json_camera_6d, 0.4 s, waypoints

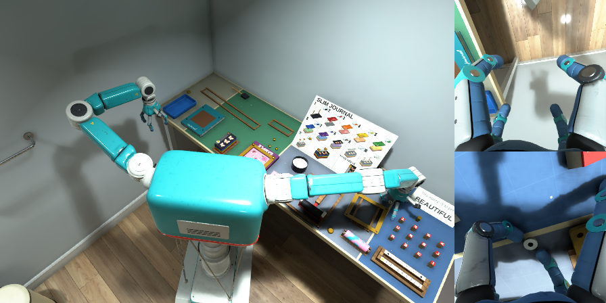R 777 243 1336, 1 63 78, -95 -23 19, 28, tips 0 -21 111, 96 0 109, 0 20 111, -96 0 109. L -359 -149 1398, 0 64 77, -14 76 -63, 93, tips 0 53 123, 53 0 124, 0 -53 123, -54 0 123. Base. Camera 1194, -1 -63 -77
{"right": {"position": [0.777, 0.243, 1.336], "rotation": [-0.299, 0.741, -0.601, -0.954, -0.229, 0.193], "gripper": 0.028, "thumb": [0.000, -0.021, 0.111], "index": [0.096, 0.000, 0.109], "middle": [0.000, 0.020, 0.111], "ring": [-0.096, 0.000, 0.109]}, "left": {"position": [-0.359, -0.149, 1.398], "rotation": [0.991, 0.102, -0.089, -0.136, 0.764, -0.631], "gripper": 0.093, "thumb": [0.000, 0.053, 0.123], "index": [0.053, 0.000, 0.124], "middle": [0.000, -0.053, 0.123], "ring": [-0.054, 0.000, 0.123]}, "base": [0.000, 0.000, 0.000]}

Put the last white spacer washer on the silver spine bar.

{"right": {"position": [0.776, 0.243, 1.338], "rotation": [-0.300, 0.746, -0.595, -0.954, -0.230, 0.192], "gripper": 0.028, "thumb": [0.000, -0.020, 0.111], "index": [0.095, 0.000, 0.109], "middle": [0.000, 0.021, 0.111], "ring": [-0.096, 0.000, 0.109]}, "left": {"position": [-0.359, -0.149, 1.398], "rotation": [0.991, 0.102, -0.089, -0.136, 0.764, -0.630], "gripper": 0.093, "thumb": [0.000, 0.054, 0.123], "index": [0.054, 0.000, 0.124], "middle": [0.000, -0.053, 0.123], "ring": [-0.054, 0.000, 0.123]}, "base": [0.000, 0.000, 0.000]}
